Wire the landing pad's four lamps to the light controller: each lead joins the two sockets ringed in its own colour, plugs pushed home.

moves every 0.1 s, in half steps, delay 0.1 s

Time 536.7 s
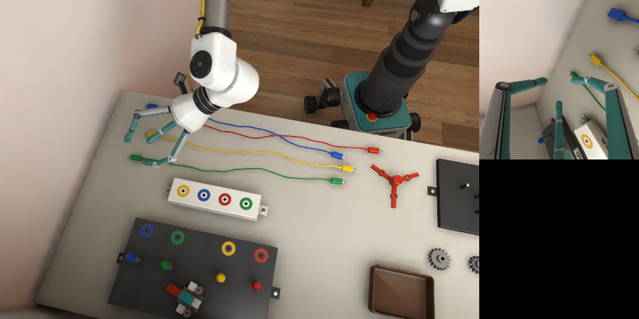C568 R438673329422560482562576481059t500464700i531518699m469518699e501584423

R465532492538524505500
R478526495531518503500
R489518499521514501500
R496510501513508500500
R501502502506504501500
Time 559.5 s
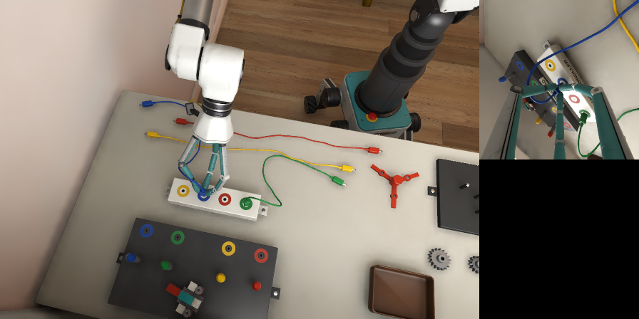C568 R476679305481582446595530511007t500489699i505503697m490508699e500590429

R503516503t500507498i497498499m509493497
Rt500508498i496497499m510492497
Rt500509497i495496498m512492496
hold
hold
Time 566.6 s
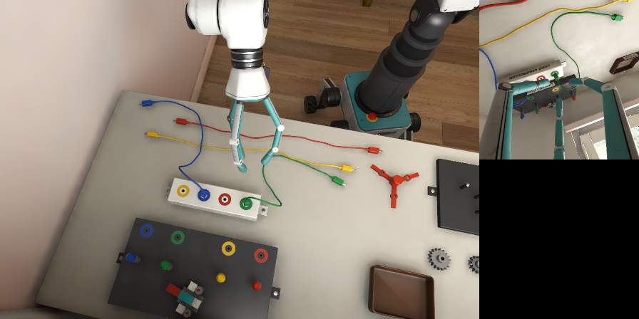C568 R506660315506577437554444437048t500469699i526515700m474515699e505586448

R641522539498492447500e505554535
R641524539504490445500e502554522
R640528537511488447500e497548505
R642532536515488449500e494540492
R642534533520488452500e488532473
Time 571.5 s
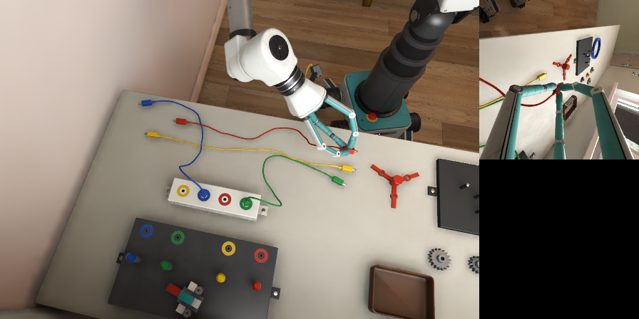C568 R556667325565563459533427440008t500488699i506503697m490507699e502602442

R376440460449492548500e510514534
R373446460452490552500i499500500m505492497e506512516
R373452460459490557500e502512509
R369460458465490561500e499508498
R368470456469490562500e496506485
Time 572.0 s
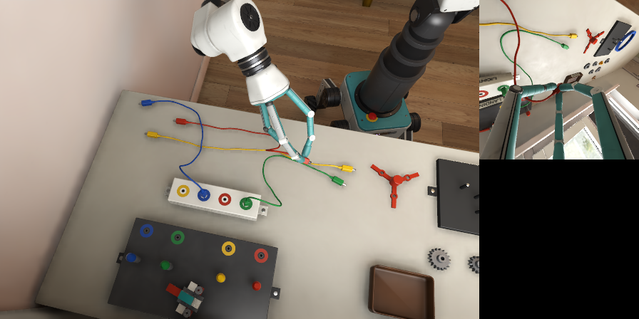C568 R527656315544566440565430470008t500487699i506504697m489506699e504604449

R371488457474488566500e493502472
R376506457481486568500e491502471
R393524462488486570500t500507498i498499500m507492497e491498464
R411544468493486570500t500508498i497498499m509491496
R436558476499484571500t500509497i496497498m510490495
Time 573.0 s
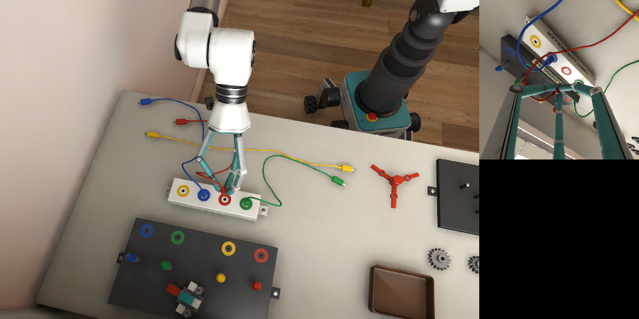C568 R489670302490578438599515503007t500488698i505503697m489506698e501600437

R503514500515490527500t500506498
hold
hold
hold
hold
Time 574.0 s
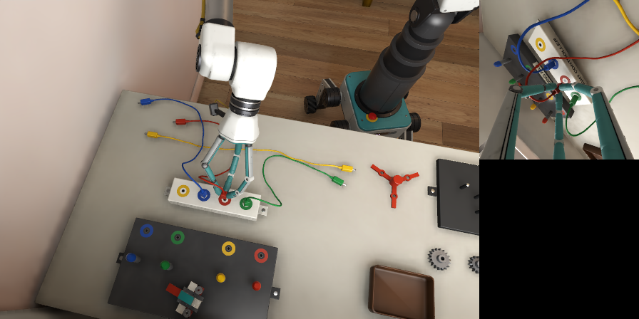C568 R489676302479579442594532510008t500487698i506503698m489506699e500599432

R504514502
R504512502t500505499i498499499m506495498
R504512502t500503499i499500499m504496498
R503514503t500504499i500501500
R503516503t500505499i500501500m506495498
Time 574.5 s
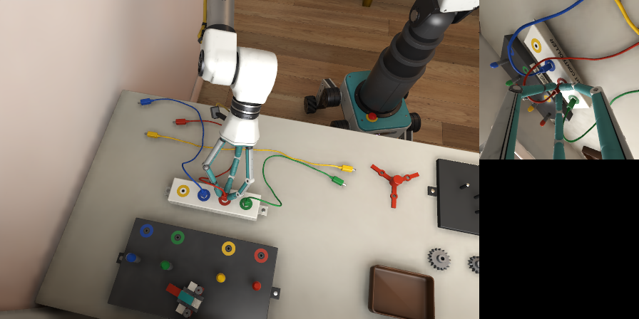C568 R489679302479578442594533510009t500487699i506503698m489506698e500599431

Rt500506499i497498499m508495498
Rt500507498i495497498m509494497
Rt500508497m509493496
Rt500509497i496498498m510492496
hold
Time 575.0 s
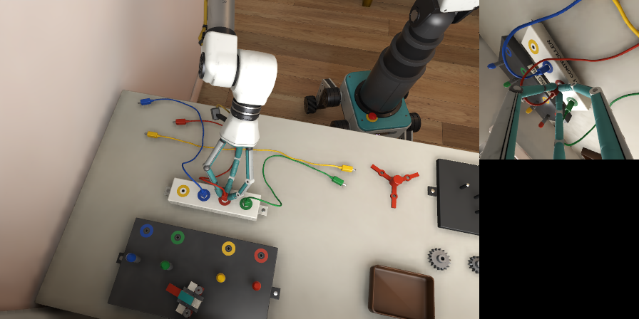C568 R489681303479578442594533510006t500488698i504502697m490506698e500599431

Rm509491496
R501502502i497498499
R501506502
hold
R501506502
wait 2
R501510502
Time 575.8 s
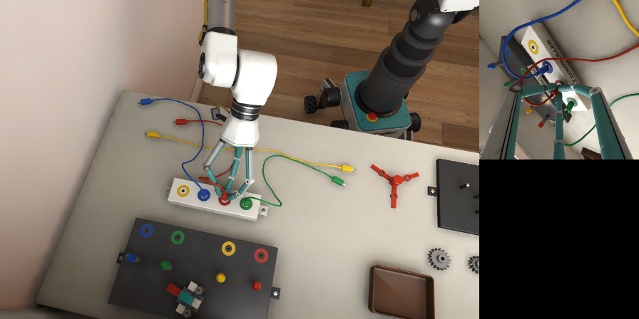C568 R489681303479578441594533510005t500488698i503502697m489506698e500599431

R503512500
R503512500
hold
R501510502i499499499
hold
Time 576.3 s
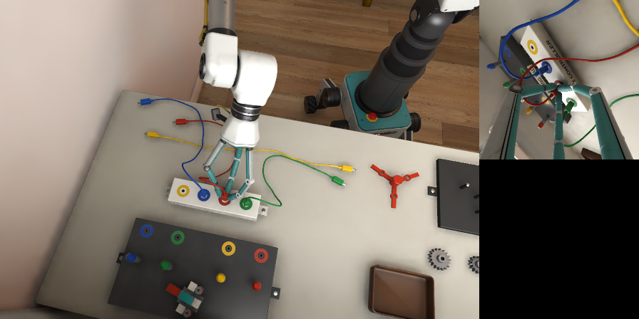C568 R489682303479578441594533509005t500488698i503501696m489505698e500599431

hold
R501502502t500504499i499499500m505496498
R500494500502504499500t500499500i500500501m500500501
R500482497500516490500i501500500m499500500
R501470494498532478500t500499500i501501500m499500500
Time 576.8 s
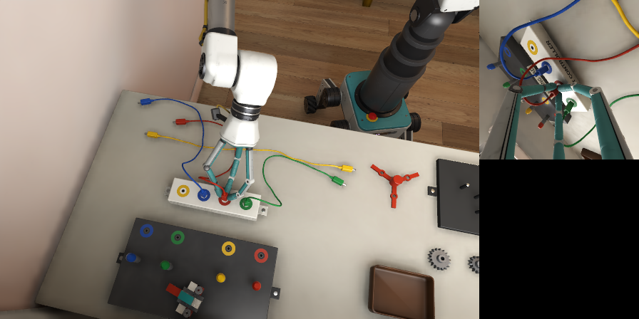C568 R489682303479578442594533509007t500487699i503502697m489506698e500599431

R501458492494558461500t500498500i502501500m498501500e497512481
R501454492491582448500t500497500i503502500m498501500e497516474
R500462490489596439500t500495500i509505501m495502500
R498476488489600436500i510506502m497502500
R500486490490590441500i508505502
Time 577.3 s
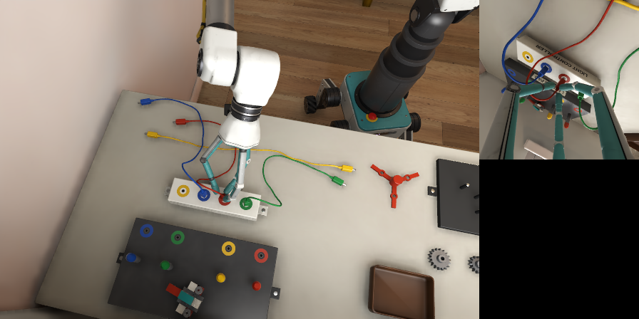C568 R488675301477582448594504466016t500482699i508504697m485508699e499601428

R499490493492574452500t500499501i505503502m499501501
R502494499496548470500
hold
R503498503499508496500
hold
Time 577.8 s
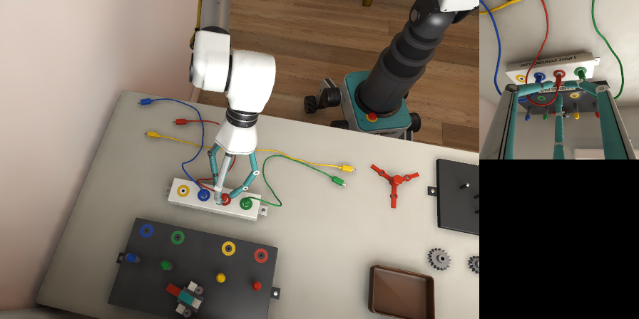C568 R488674300480587454563476426027t500480700i517510700m482510700e499602423

hold
R501496502
R500498500t500506500i496497500m505498500
R499500498
R496500498t500506500i495498500m505497500
R499500498t500506500i495498500m505497500
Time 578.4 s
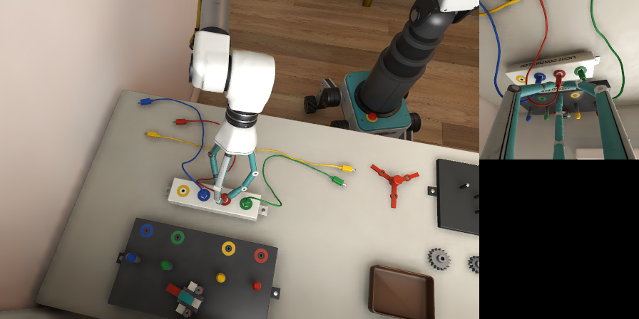C568 R488674300480586454563475426019t500484700i514507700m486508700e499602422

Rt500506500i495498500m505497500
Rt500506500i496497500m505497500
Rt500506500i496497500m505497500
R505498503t500500499i499499500m505497500
R507500505m505497499
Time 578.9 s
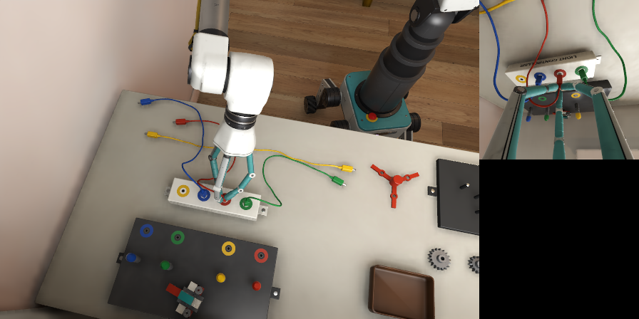C568 R487675299480586454563475426005t500492700i509506700m493504700e499602422

R507502505m506496499
R505506506t500506499i494496498m506497498
R504510505t500512496i487491494m513493494
R502514506t500517494i480487491m519489490
R499520506t500516494i479486490m520488489
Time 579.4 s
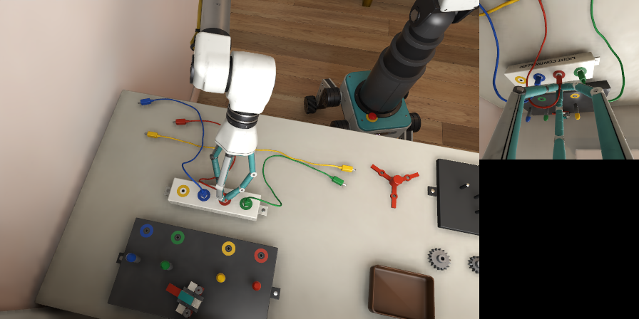C568 R488675300480586454563475426002t500492699i508507700m496503700e499601423

R498524504
R497528505
R495532504
R495534504
hold
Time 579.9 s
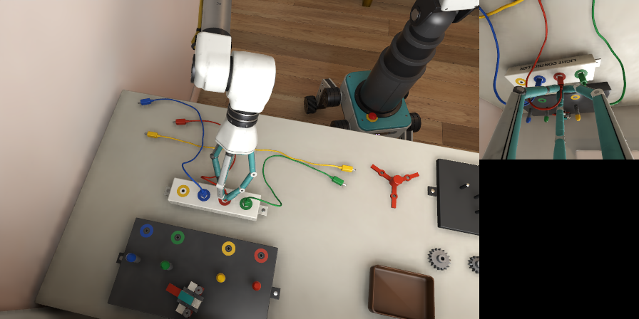C568 R488676301480586453563474426001t500496697i505511700m498504699e499601423

hold
hold
R504512502
R503502500
R504494499
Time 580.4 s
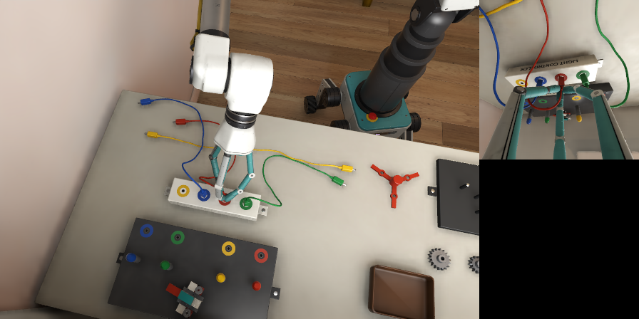C568 R487677301480586453563475426001t500496697i503512700m497504699e499601423

R503490500
hold
R503492503
hold
hold
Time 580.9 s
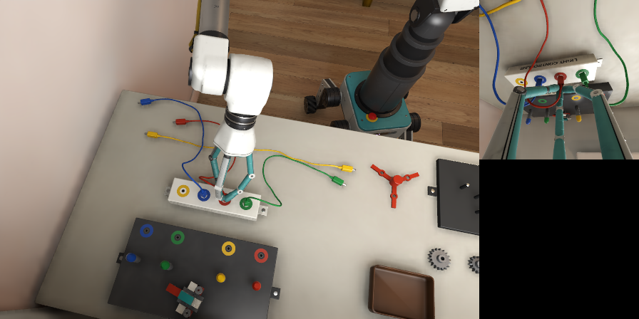C568 R487677300480587454563475426000t500494698i503510699m498502699e499601423

R503492503i483484490m517489491
R504492505t500505497i494490495m508495495
R504490505t500488500i511500499m490506499
R504488505t500477501i523507501m478513501
R505480506500498503500t500479502i524508502m478514502
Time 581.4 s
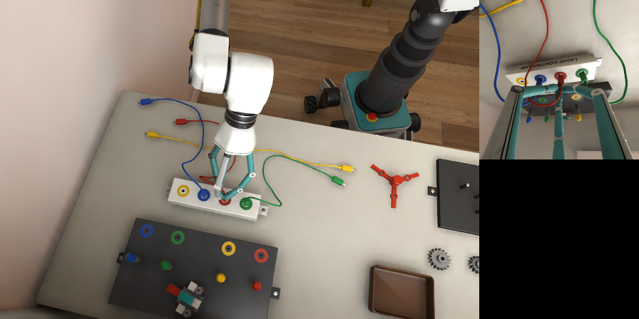C568 R487676300480586454563475426007t500488698i506508697m493503697e499601423

R506470511499498506500t500488501i517506502
R510446515500496510500i506502500e500504510
R508426525503494516500i501500500
R487420544504492523500
R458432569506490529500
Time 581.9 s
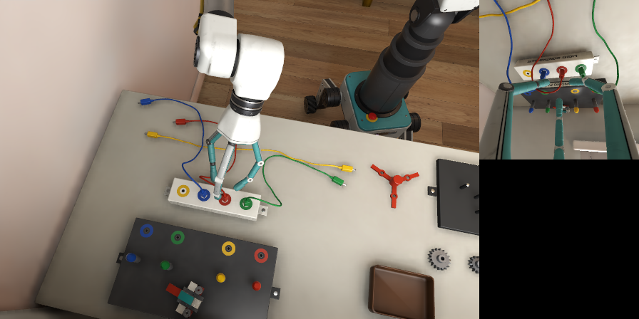C568 R488666303475585454566480428047t500470699i527515699m475515699e499601426

R428464586511488535500
R409496594518486540500
R398522593527484545500e511488554
R395536592535484549500
R395546590542484548500
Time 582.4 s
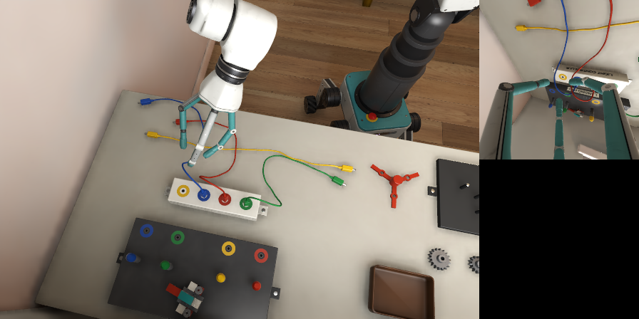C568 R470662322456581460575509435047t500470699i527515699m474515699e501598439

R398552584549486543500
R405554576553488536500
R414556566558488530500
R430556553563488523500
R444556542565490516500
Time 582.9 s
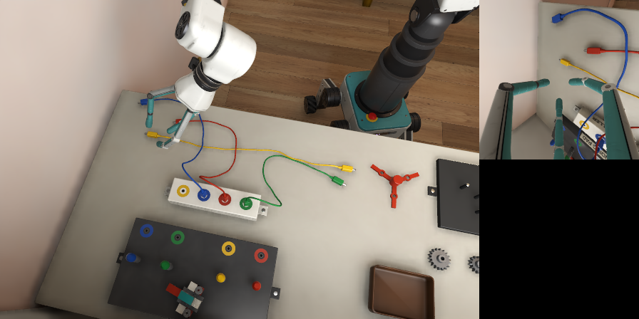C568 R447674340437576485573551455047t500470699i527515699m475515699e501594439

R459550529559492508500
R471544519549492503500
R483532511537494501500
R494522505526496500500
R500510503
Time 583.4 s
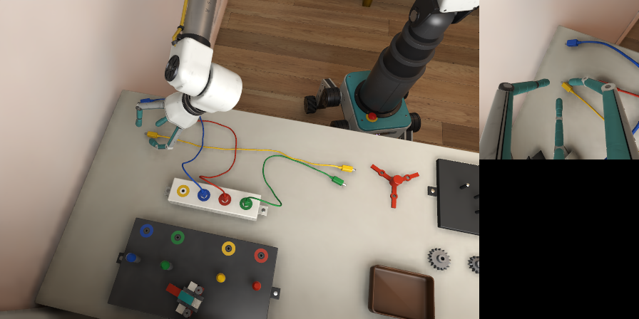C568 R439684347434574510573567483047t500470699i527515699m474515699e499596424

hold
R503498503
hold
hold
hold
R503510503502502499500t500503500i498499500m502499500
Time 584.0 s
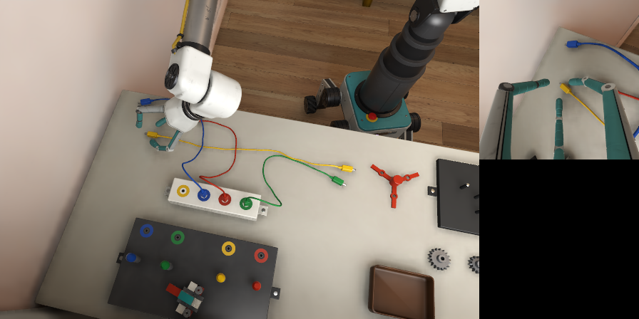C568 R439685347434574512573567486047t500470699i527515699m474515699e499597421

R503522503t500508500i493496500m507496500
R503528503t500512500i490494500m510494500
R503526503t500512500i490494500m510494500
R503518503t500512500i490494500m510494500
R503510503t500502499i497498499m503498499
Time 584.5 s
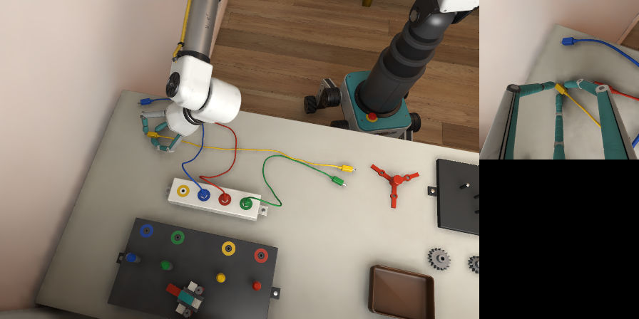C568 R439690347434574513573567486021t500484699i516509699m485508699e499598419

Rt500506498i491496497m508496497
Rt500509497i487495496m512495496
hold
hold
Ri489496496m511495496
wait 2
R501492502496502501500
R503482500490504500500
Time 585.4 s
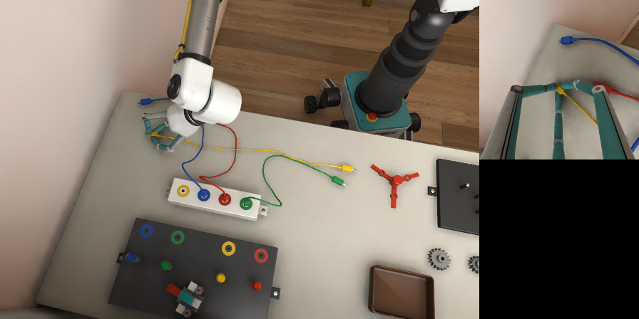C568 R439691347434574513573567486009t500490698i511504698m489504698e499598418

R506464498481506503500e500500528
R512446493471508503500t500504499i488496496m512496496e502492543
R519430482459510503500e502492550
R524422472448514499500
R529420463439516496500
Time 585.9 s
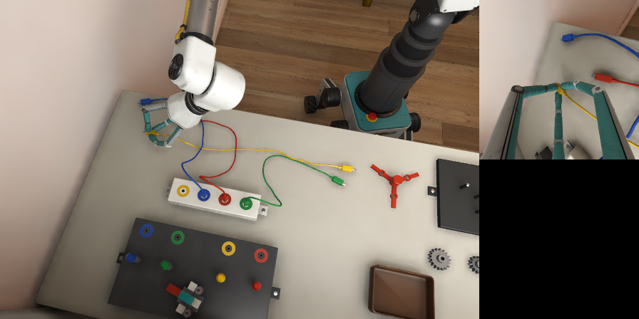C568 R441682344433575502570564469008t500491698i511504699m489504698e499597425

R532422458435518491500
R534426451435518484500m513496496
R536432447435518478500
R538438442436520473500
R540444438439520467500i487497495
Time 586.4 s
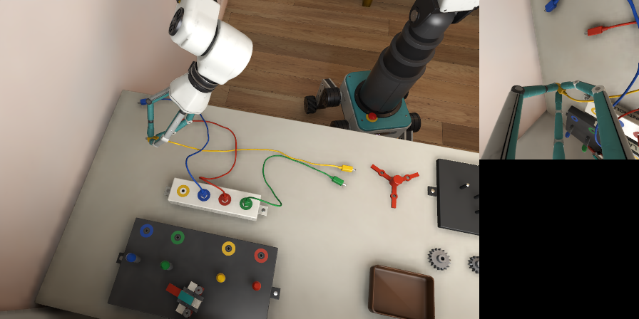C568 R448667332439576475568534435008t500491698i511504699m490505699e501596437

R542452434442520462500e500526510
R542464431446520457500m513496495
R542486431450520453500
R537506435455520449500
R529528450461520444500
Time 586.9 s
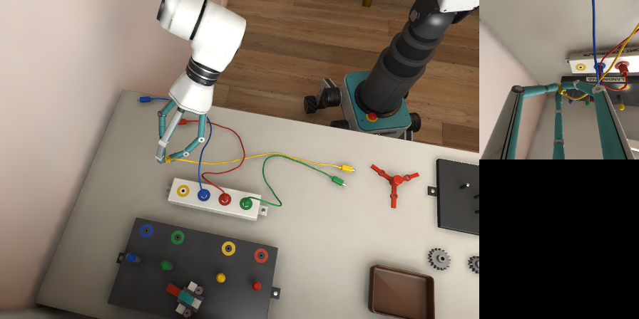C568 R457660316457577452559484421008t500491698i511505698m490505699e501600440

R519542466467520442500i487497496
R509546480472520438500m513497496
R504546489476522437500i487498496e497532487
R499538496483522436500i486498495m513497495e496532480
R497530500489522436500t500506498i488495496m511494496e495530473
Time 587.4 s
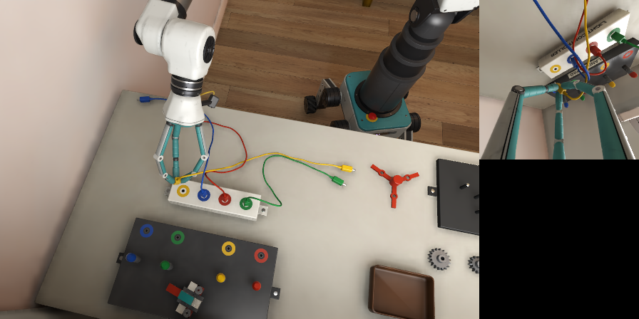C568 R462670308483578440529446421008t500492698i511505699m490505699e501604438

R497520500495518447500e496522470
R498510501498512463500t500506498e497518474
R501502502499508480500i488495496
Rm512495496
hold
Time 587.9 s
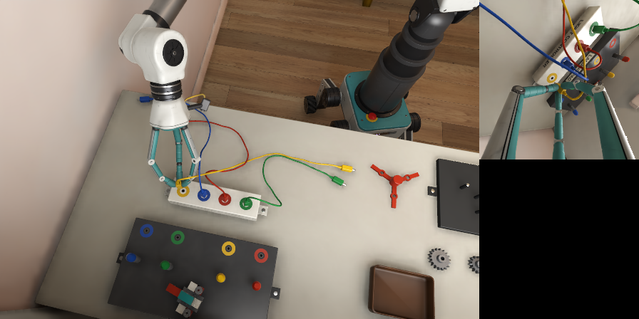C568 R462674308501579438502438421008t500492698i511504699m490504699e500609434

hold
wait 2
R504506505492500499500
R505516506486500499500
R504524507483500498500
R502522506486500499500
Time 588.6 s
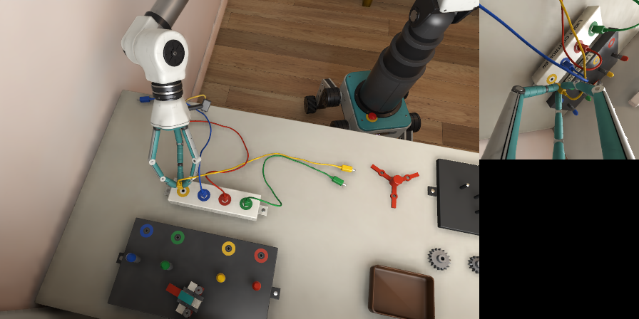C568 R462675308501576436501436424007t500492698i511504699m490504699e500610436

R504520505
R503514503
R503512503
R503512503
R503516503
